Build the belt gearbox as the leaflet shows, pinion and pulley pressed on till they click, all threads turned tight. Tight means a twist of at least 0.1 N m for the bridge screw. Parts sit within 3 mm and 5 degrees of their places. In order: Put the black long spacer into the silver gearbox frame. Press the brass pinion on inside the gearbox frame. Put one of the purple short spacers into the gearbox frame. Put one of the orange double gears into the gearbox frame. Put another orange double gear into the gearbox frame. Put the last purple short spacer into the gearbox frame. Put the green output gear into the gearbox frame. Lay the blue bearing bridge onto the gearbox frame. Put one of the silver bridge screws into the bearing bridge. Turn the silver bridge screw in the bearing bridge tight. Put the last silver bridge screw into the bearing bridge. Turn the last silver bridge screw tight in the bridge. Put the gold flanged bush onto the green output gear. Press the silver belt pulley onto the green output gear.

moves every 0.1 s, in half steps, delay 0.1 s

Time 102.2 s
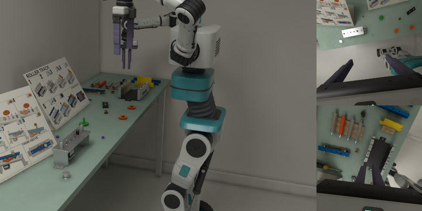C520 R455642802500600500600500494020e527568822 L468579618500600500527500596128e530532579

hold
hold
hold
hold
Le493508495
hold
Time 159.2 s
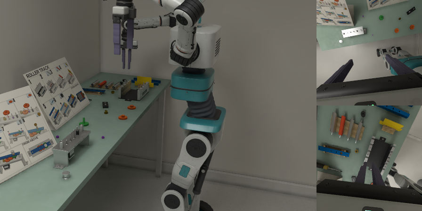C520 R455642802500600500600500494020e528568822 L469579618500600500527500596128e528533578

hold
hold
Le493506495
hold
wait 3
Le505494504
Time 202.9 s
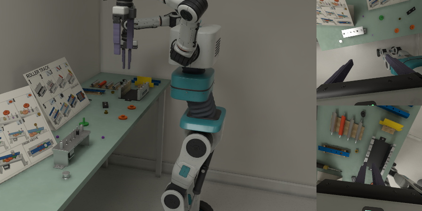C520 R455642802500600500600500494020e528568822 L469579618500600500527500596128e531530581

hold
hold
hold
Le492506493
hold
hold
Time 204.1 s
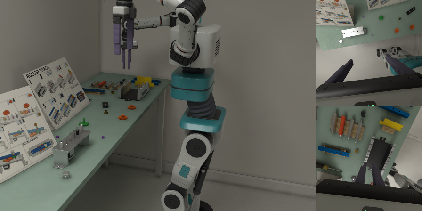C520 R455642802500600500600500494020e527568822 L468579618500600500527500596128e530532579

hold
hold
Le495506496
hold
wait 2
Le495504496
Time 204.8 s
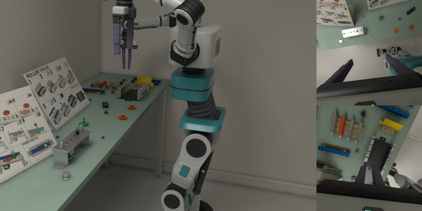C520 R455642802500600500600500494020e527568822 L468579617500600500527500596128e529533578

hold
Le493506495
hold
hold
hold
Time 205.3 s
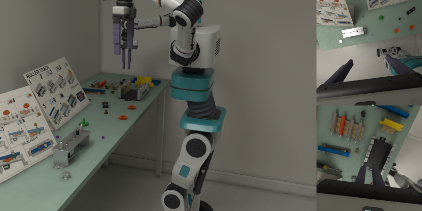C520 R455642802500600500600500494020e527568822 L468579618500600500527500596128e528534577

hold
Le514484514
Le527470525
Le523474524
hold
hold
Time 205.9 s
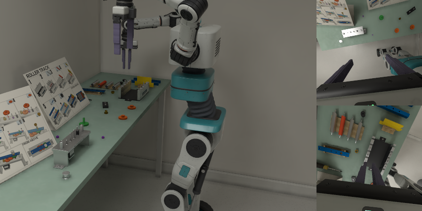C520 R455643802500600500600500494020e527568822 L469579618500600500527500596128e532530581

hold
hold
hold
Le494506493
hold
hold
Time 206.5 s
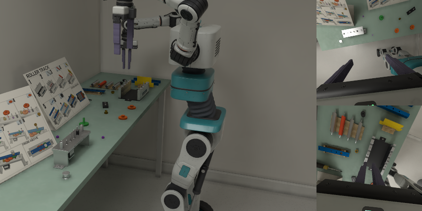C520 R455642802500600500600500494020e528568822 L468578618500600500527500596128e531530581

hold
hold
hold
Le494508493
hold
hold
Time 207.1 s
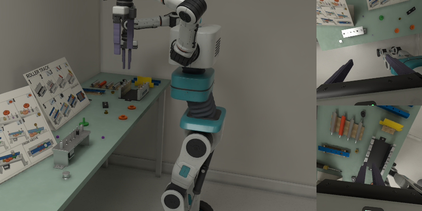C520 R455643802500600500600500494020e527568822 L469579618500600500527500596128e531531580

hold
hold
Le495506496
hold
Le494506493
hold
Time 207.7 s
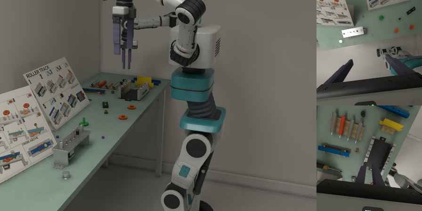C520 R455642802500600500600500494020e528568822 L468579617500600500527500596128e530532579

hold
hold
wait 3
Le493508495
hold
hold
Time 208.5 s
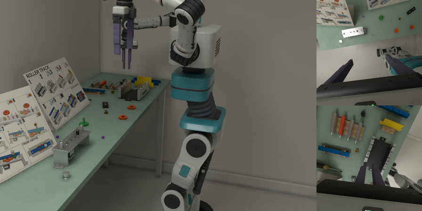C520 R455643802500600500600500494020e527568822 L469579618500600500527500596128e529533578

hold
hold
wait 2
Le493506495
hold
hold
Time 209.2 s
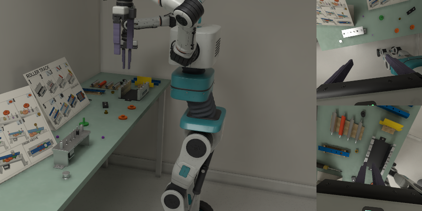C520 R455642802500600500600500494020e528568822 L469578618500600500527500596128e528534577

hold
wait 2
Le515484512
Le527470525
Le525472525
hold
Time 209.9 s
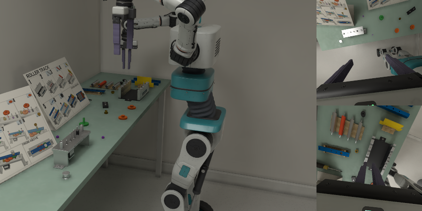C520 R455642802500600500600500494020e527568822 L469579617500600500527500596128e530531580

hold
hold
hold
hold
hold
hold
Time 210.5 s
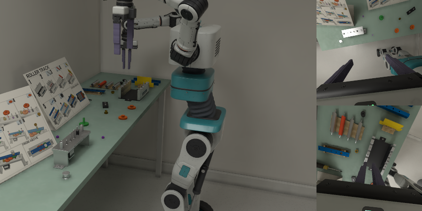C520 R455642802500600500600500494020e528568822 L469579618500600500527500596128e532529581

Le494508493
hold
hold
hold
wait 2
Le494506493
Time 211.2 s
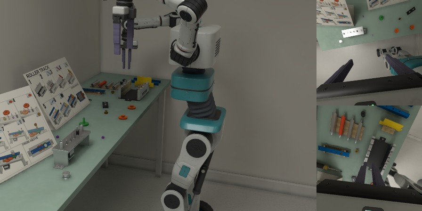C520 R455642802500600500600500494020e528568822 L469579618500600500527500596128e531530581

hold
hold
hold
hold
Le495506496
hold
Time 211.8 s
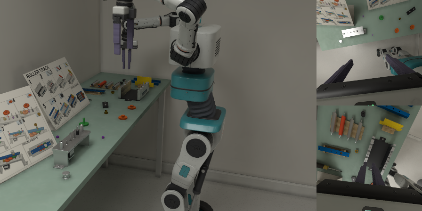C520 R455642802500600500600500494020e527568822 L469579618500600500527500596128e530531580

Le494506493
hold
hold
hold
hold
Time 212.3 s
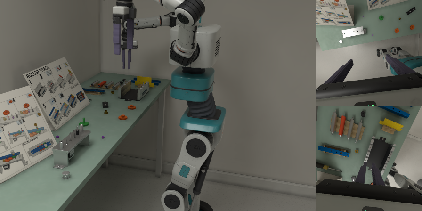C520 R455642802500600500600500494020e527568822 L468579618500600500527500596128e529532578

hold
hold
Le493508495
hold
hold
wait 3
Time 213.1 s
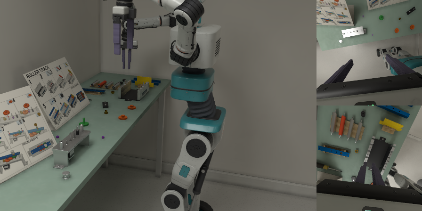C520 R455642802500600500600500494020e528568822 L469579618500600500527500596128e528534578

hold
Le493506495
hold
hold
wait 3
Le513486511
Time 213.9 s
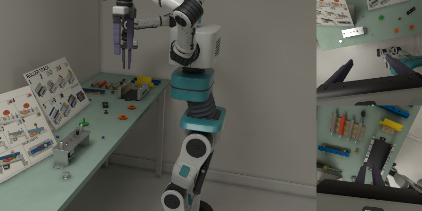C520 R455642802500600500600500494020e527568822 L468579618500600500527500596128e528534577

Le526472523
Le525472525
hold
hold
hold
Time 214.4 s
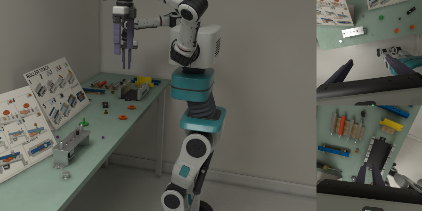C520 R455642802500600500600500494020e528568822 L469579618500600500527500596128e532529581

hold
hold
Le494506493
hold
hold
hold
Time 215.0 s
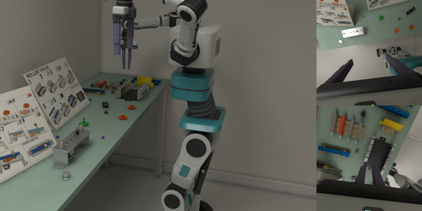C520 R455642802500600500600500494020e527568822 L468579618500600500527500596128e531530580

hold
hold
Le494508493
hold
hold
hold
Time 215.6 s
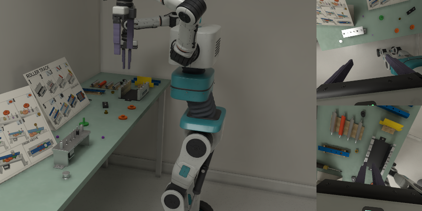C520 R455642802500600500600500494020e527568822 L469579618500600500527500596128e530531580

hold
hold
Le494508493
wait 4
Le495504496
hold
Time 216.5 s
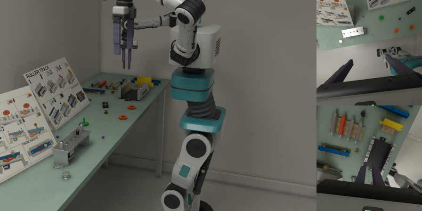C520 R455642802500600500600500494020e528568822 L468579618500600500527500596128e530532579

Le493506495
hold
hold
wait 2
Le495506496
hold
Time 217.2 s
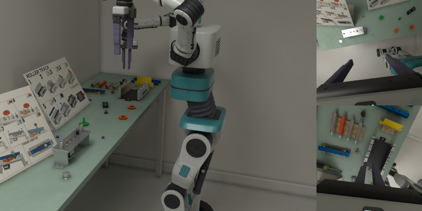C520 R455642802500600500600500494020e527568822 L469579618500600500527500596128e528533578

hold
hold
hold
Le505494504
Le516480515
Le525472525
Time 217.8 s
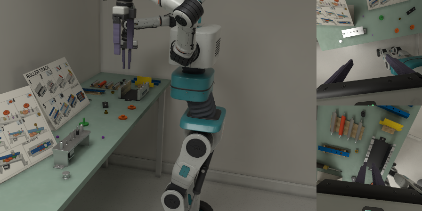C520 R455642802500600500600500494020e528568822 L468579617500600500527500596128e528534578

Le522476521
hold
hold
hold
hold
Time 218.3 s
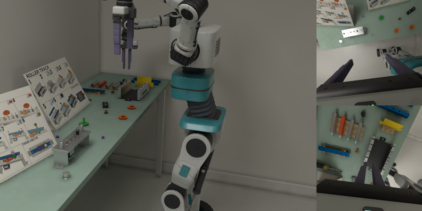C520 R455642802500600500600500494020e527568822 L469579617500600500527500596128e532529581

Le495506496
hold
hold
hold
hold
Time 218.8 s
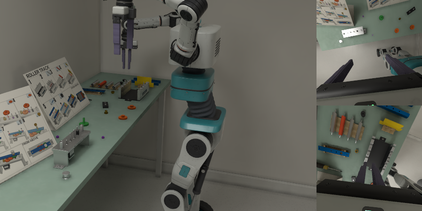C520 R455642802500600500600500494020e527568822 L468579617500600500527500596128e531530581

Le496506494
hold
Le492508493
hold
hold
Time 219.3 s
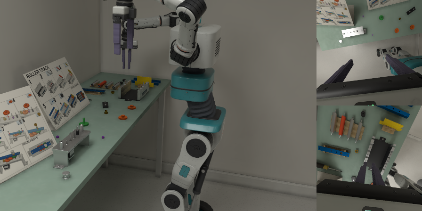C520 R455642802500600500600500494020e527568822 L469579618500600500527500596128e530531580

hold
hold
hold
Le494508493
hold
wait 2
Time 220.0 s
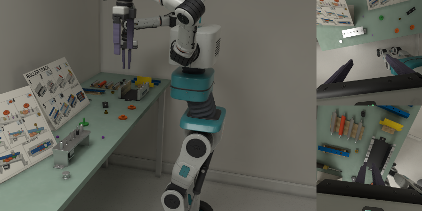C520 R455642802500600500600500494020e528568822 L468579618500600500527500596128e529532579

hold
hold
Le494508493
hold
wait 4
Le495506496
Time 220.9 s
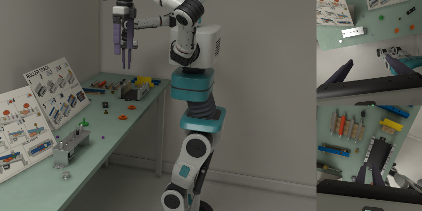C520 R455642802500600500600500494020e528568822 L469579618500600500527500596128e528533578

hold
hold
hold
hold
Le508488507
Le520474521
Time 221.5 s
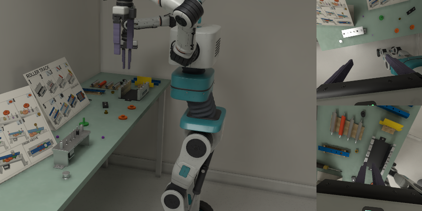C520 R455642802500600500600500494020e528568822 L468579618500600500527500596128e528534577

Le525472525
hold
hold
hold
hold
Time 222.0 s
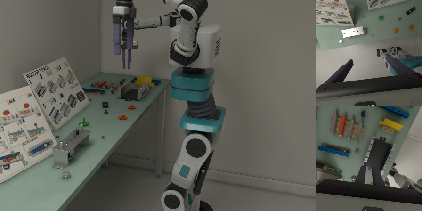C520 R455642802500600500600500494020e527568822 L468579617500600500527500596128e532530581

hold
hold
Le496506494
hold
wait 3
Le493506495
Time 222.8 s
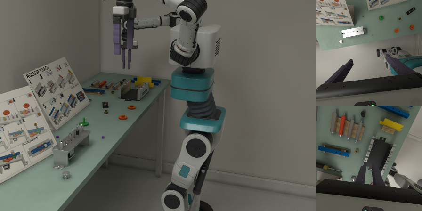C520 R455642802500600500600500494020e527568822 L469579618500600500527500596128e531530580

hold
hold
hold
hold
Le495506496
hold
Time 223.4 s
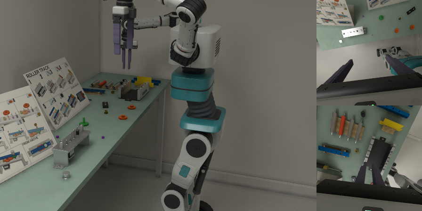C520 R455642802500600500600500494020e528568822 L469579618500600500527500596128e530531580

Le494506493
hold
hold
hold
hold
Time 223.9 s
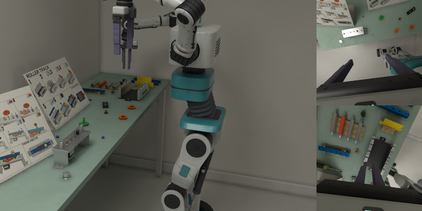C520 R455642802500600500600500494020e527568822 L468579618500600500527500596128e529533578

hold
Le493508495
hold
hold
hold
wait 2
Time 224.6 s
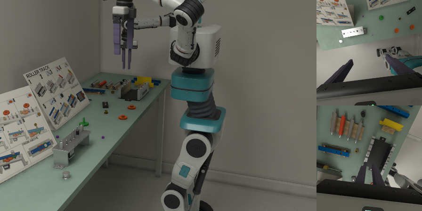C520 R455642802500600500600500494020e528568822 L469579618500600500527500596128e528534578

hold
Le493506495
hold
hold
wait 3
Le514482514
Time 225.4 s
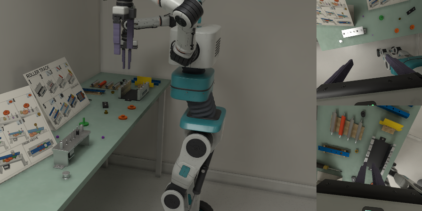C520 R455642802500600500600500494020e527568822 L468579618500600500527500596128e528534577

Le527468525
Le525474525
hold
hold
hold
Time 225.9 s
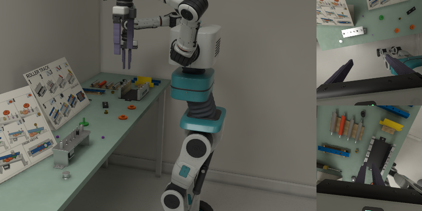C520 R455643802500600500600500494020e528569822 L469579618500600500527500596128e532529582

hold
hold
hold
Le496504494
hold
hold
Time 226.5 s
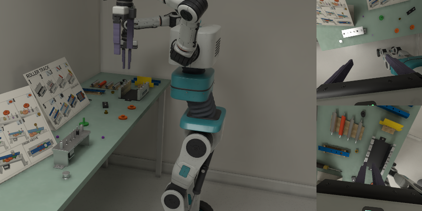C520 R455642802500600500600500494020e528568822 L468579618500600500527500596128e532530581

hold
hold
Le493506495
hold
Le494508493
hold
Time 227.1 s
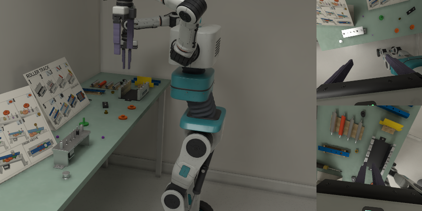C520 R455642802500600500600500494020e527568822 L469579618500600500527500596128e531531580

hold
hold
hold
Le494508493
hold
hold
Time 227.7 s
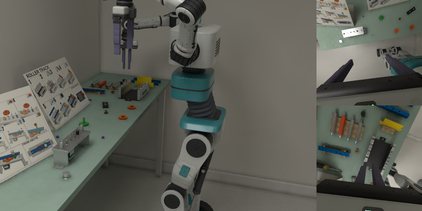C520 R455642802500600500600500494020e528568822 L469579618500600500527500596128e530532579

hold
hold
hold
Le493506495
hold
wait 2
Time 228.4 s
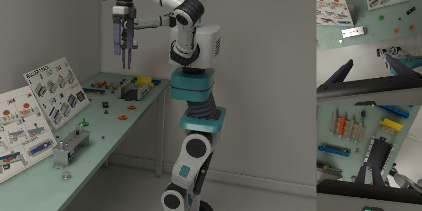C520 R455642802500600500600500494020e528568822 L469579617500600500527500596128e528533578

hold
hold
Le493506495
hold
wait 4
Le513486511
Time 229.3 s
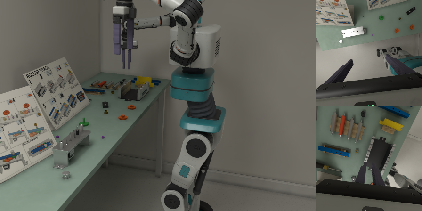C520 R455642802500600500600500494020e527568822 L469579618500600500527500596128e528534577

Le525470525
Le525472525
hold
hold
hold
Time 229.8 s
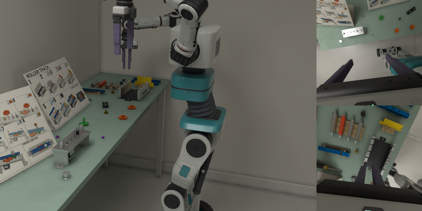C520 R455643802500600500600500494020e528568822 L469579618500600500527500596128e532529581

hold
hold
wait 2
Le492508493
hold
hold
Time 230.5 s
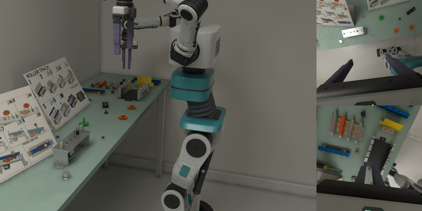C520 R455642802500600500600500494020e527568822 L469578618500600500527500596128e531530581

hold
hold
hold
Le496506494
hold
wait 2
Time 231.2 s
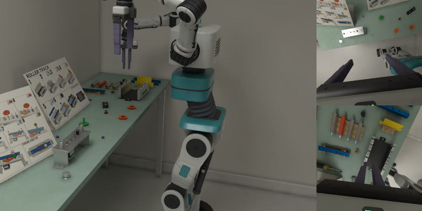C520 R455642802500600500600500494020e528568822 L469579618500600500527500596128e530531580

Le494508493
hold
hold
hold
hold
Le493506495
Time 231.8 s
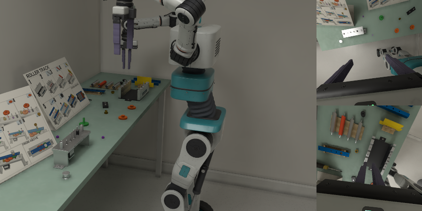C520 R455642802500600500600500494020e527568822 L468579618500600500527500596128e530532579

hold
hold
hold
hold
Le493506495
hold
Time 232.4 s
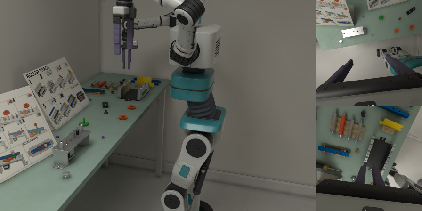C520 R455642802500600500600500494020e528568822 L469579618500600500527500596128e529533578

hold
hold
hold
Le516482515
Le527470525
Le520478521
